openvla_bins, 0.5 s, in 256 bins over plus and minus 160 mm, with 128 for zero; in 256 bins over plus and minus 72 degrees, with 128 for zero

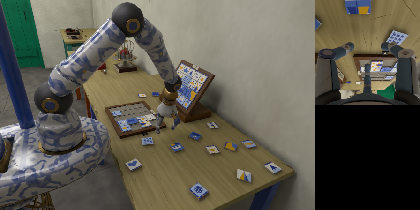R 31 103 1001, -13 78 62, -99 -15 -2, 72, tips 0 -44 147, 38 22 147, -38 22 146. Base. Camera 626, 4 -88 -47

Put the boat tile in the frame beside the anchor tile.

162 160 97 123 127 126 130 128 128 128 128 128 128 128 128 128 128 128 128
